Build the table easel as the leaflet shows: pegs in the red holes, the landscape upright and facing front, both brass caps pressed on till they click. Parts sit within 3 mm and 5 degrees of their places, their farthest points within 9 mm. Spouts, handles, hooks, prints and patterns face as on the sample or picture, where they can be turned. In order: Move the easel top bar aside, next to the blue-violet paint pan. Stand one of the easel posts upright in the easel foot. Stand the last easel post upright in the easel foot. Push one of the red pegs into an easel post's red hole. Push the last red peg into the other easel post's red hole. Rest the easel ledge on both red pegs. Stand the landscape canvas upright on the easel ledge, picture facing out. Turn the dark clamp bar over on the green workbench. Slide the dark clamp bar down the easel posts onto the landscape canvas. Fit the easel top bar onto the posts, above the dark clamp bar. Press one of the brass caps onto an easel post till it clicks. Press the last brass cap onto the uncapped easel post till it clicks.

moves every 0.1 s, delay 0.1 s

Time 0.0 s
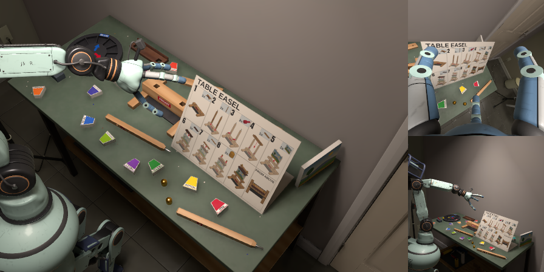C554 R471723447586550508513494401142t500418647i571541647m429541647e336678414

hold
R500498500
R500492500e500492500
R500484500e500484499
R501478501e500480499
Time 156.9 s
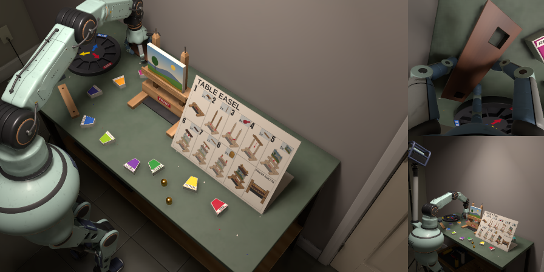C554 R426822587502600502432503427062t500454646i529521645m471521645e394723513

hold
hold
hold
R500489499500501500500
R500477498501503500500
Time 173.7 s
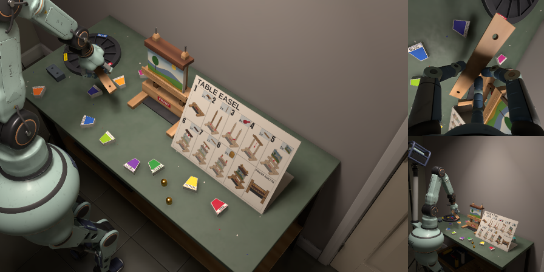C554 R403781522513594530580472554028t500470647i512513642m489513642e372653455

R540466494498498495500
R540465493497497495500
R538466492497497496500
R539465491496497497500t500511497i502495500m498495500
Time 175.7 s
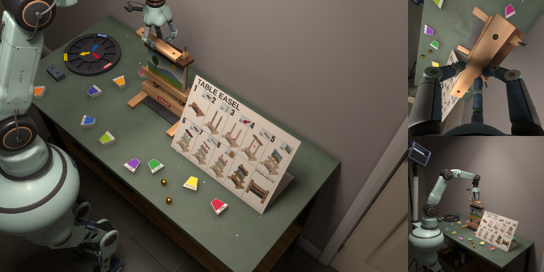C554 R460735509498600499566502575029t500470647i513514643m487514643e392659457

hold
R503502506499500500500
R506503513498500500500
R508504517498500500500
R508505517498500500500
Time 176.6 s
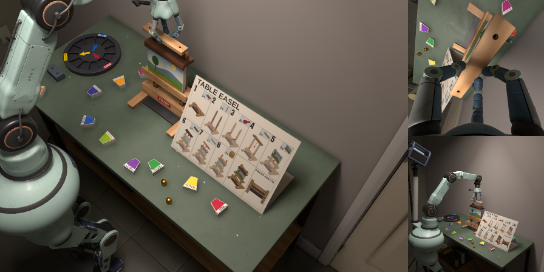C554 R465737519498600495566505575029t500470647i513514643m487514643e399667467

R508504516498501499500
R506503513498500499500
R503501507
hold
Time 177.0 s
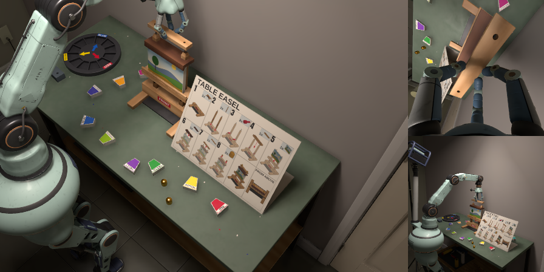C554 R468739526499600491567507574029t500470647i513514643m487514643e404673473

hold
hold
R500501500
R500502500499500501500
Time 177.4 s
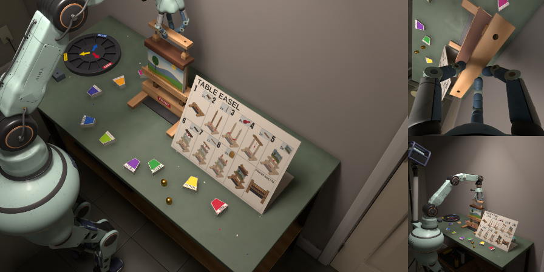C554 R468739526499600491567507574029t500470647i513514643m487514643e405674474

R500504499499500502500
R500505499498500503500
R500505500498500503500
R500505500498500502500
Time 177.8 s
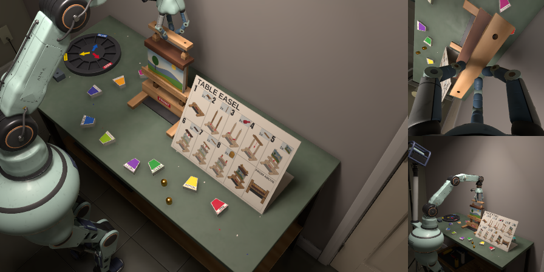C554 R468741526496599489566511574029t500470647i513514643m487514643e406676475

R500505500498500502500
R500505500497500503500
R500505500
R501505500499500501500
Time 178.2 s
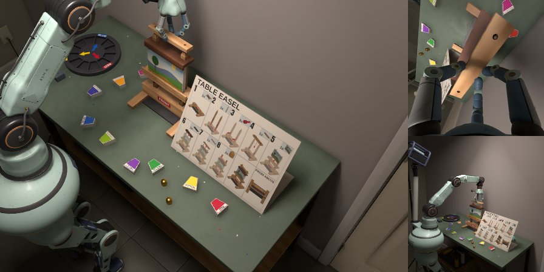C554 R468743526493599486566516574029t500470647i513514643m487514643e408679477

R500505498
R500505498
R499504499501499500500
R500504499
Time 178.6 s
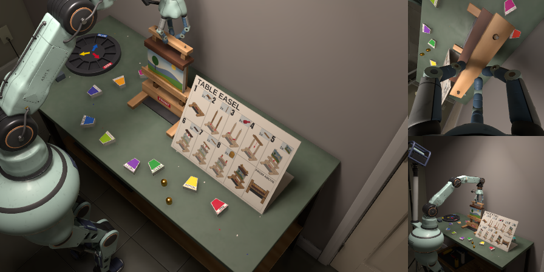C554 R468745525492598485566517573029t500470647i513514643m487514643e409680477

R500504499
R500505499
R500500500
hold
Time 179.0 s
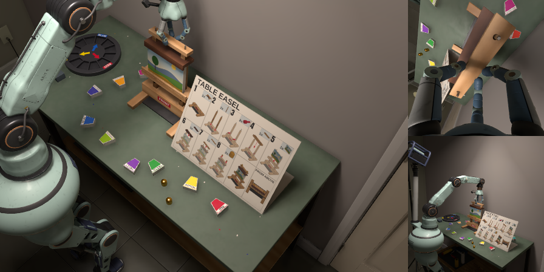C554 R468747525492599486565516574029t500470647i513514643m487514643e408679476

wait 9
Rt500504499i501498500m499498500
Rt500501500i499500500m501500500
Rt500498500i502501500m498501500
Rt500496499i504502500m496502500
Rt500490499i514505501m486505501
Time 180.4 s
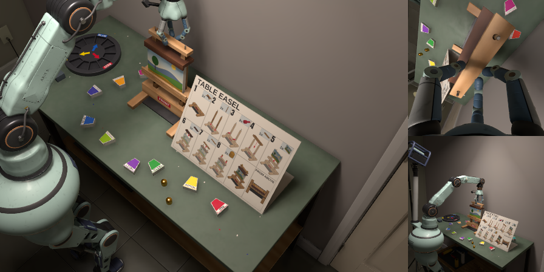C554 R468746525492599486565516574031t500469647i513515643m487515643e409679476

Rt500490499i518505502m482505502
Rt500496500i515504503m485504503
Ri509502502m491502502
Ri504500501m496500501
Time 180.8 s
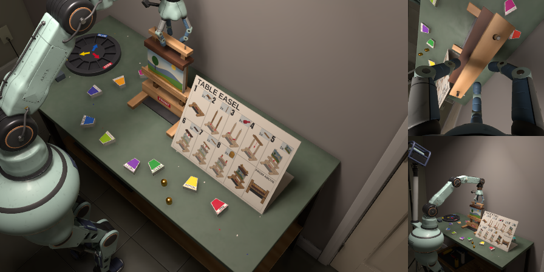C554 R468746525492599486565516574058t500459646i529519645m471519645e409679476

hold
Ri501500500
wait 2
R500495500503500498500t500512500i490494500m510494500
R500488499506500495500
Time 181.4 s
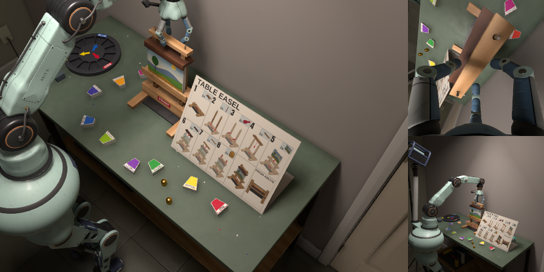C554 R468746525492599486565516574061t500461647i533519646m467519646e408679476

R500479496508501492500t500505500i496497500m504498500
R500474491509501491500t500505498i494496498m507496498
R499477482509502490500t500503500i497498500m503498500
R498485474509503490500t500506498i493496498m507496498
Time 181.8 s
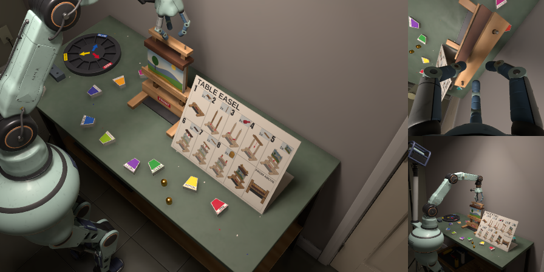C554 R469737523504600498567499574039t500472646i524514646m477514646e402669469

R496493470508504491500t500511497i487493495m513493495
R494499469507504492500t500502500i498499500m502499500
R494505468506504492500t500496502i505503502m495503502
R494511467505504492500
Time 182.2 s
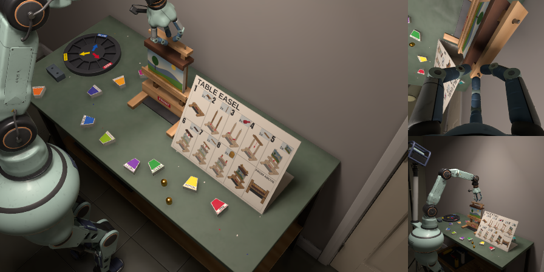C554 R467735510518598510569480569023t500479645i516510644m484510644e389657455

R495520464505505492500
R497527461504506493500i502501501m498501501
R500533461502506495500
R501537463500506497500
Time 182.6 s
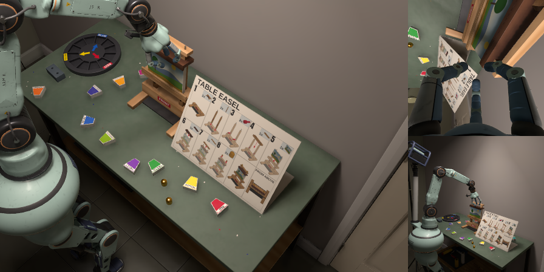C554 R466745494529594515572468562036t500474647i523513646m478513646e379652445

R501537463499506498500
R500537462499506499500
R498536462499507500500
R496537462498507501500
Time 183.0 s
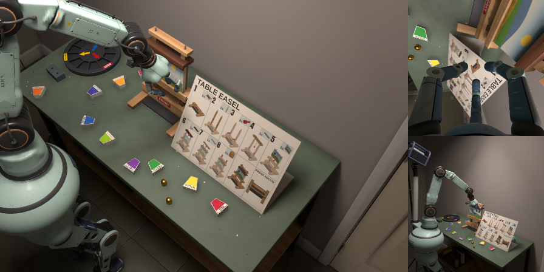C554 R466761477533594512576466555037t500474647i523513647m477513647e379652443

R495536463497507502500
R495537462497507503500
R496537462497506504500
R496537462497506505500
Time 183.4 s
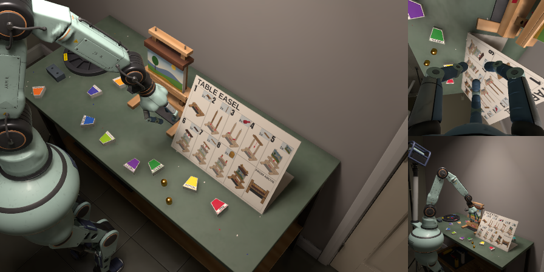C554 R464777461530595506583471548037t500474647i523513647m477513647e386653443

R496537462496507507500
R496537463496507510500
R496537464495506513500
R496537463495506515500
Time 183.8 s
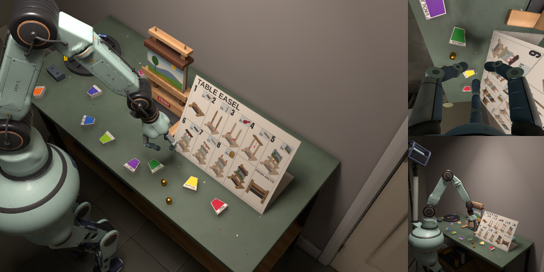C554 R462794444518598498590484541037t500474647i523513647m477513647e399659442

R496535466496507515500
R495534470496506515500
R496529479497504511500
R497522488498502506500
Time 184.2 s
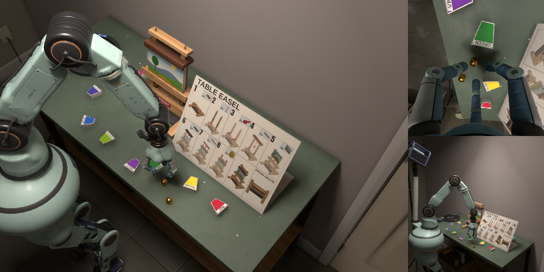C554 R460809430495600492594507533037t500474647i523513647m477513647e417670438

R498512496
hold
R500500500
hold
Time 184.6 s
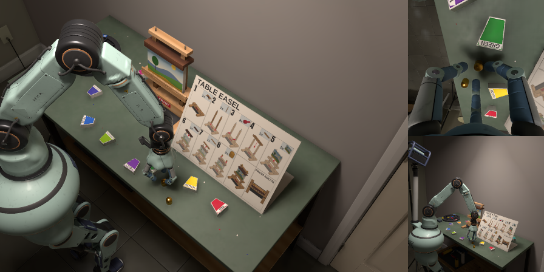C554 R459813428492599491594511532037t500474647i523513647m477513647e422675437

hold
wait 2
R502505500
R504511499
R504514499
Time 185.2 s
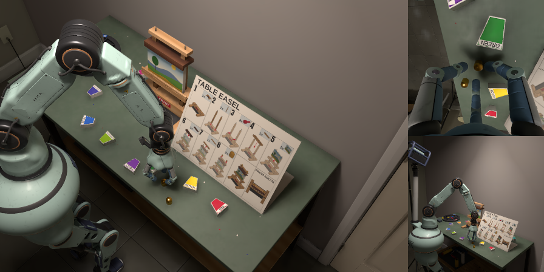C554 R459814428492599491594510532037t500474647i523513647m477513647e423675437

R502514500
R500512500
R500510500
R500506500
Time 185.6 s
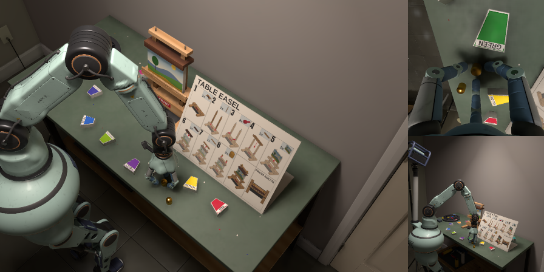C554 R460820428492599491594511532037t500474647i523513647m477513647e427679437

hold
hold
Rt500506500i495497500m505497500
Rt500512500i490494500m510494500
Rt500507500i494497500m505497500
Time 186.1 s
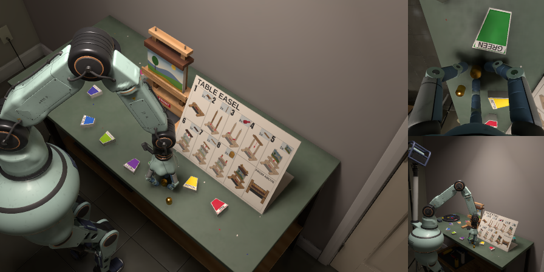C554 R460821428492599491594510532035t500475647i522513647m478513647e428681437

Rt500506497i491495496m509495496
Rt500512494i484491491m517490491
Rm516490491
Rt500514494i483490491m517489490
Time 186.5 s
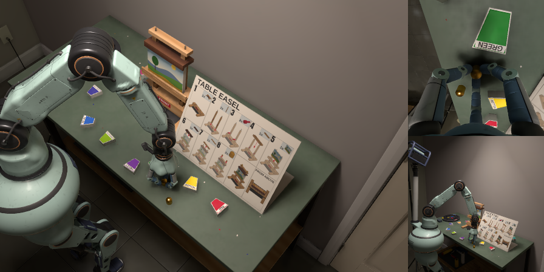C554 R460821428492599491594510532017t500484645i514508645m486509646e428681437

Rm517490490
hold
hold
R500490501t500512494i485491491m516490491
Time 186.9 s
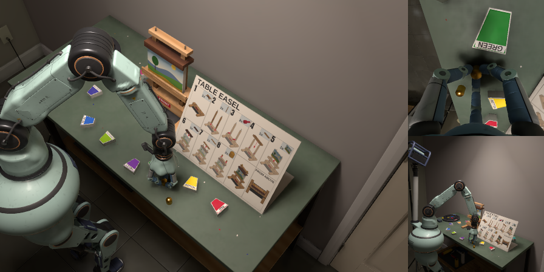C554 R460821428492599491594510532016t500485646i514508646m486508646e428681437

R501479503501499499500
R504471511502497494500m515491491
R507467519502494489500
R508466525502492486500t500514493i482490489m518489489
